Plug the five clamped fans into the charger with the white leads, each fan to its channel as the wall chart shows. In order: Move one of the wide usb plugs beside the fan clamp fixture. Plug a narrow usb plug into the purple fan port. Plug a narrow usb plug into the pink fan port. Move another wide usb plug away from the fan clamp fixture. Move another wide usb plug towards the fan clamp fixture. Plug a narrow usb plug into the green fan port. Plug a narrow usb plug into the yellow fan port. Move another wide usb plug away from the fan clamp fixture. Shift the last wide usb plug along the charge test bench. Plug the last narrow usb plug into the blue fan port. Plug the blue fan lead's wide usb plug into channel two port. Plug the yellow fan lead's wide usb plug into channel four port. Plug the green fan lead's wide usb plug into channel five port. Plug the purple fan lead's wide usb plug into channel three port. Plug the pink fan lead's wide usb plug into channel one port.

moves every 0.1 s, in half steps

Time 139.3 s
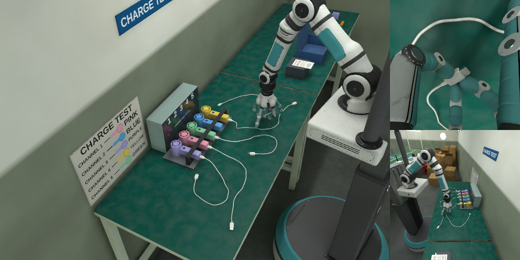C541 R569799610501600499442501582014t500485632i595469643m508512632r492513632l410471644e597641581

R503538499
R503534499
R502524501501500503500
Rt500506496m499493495r501494496
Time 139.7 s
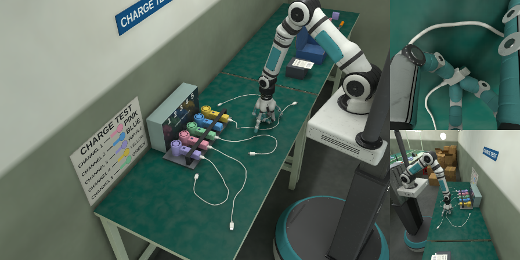C541 R569804610501600500442501582014t500485632i596468643m508512632r492513632l409470644e594646584

R504508499m497494496r502495496
hold
hold
Rt500503498i500501500m498497498r501497498l501501501
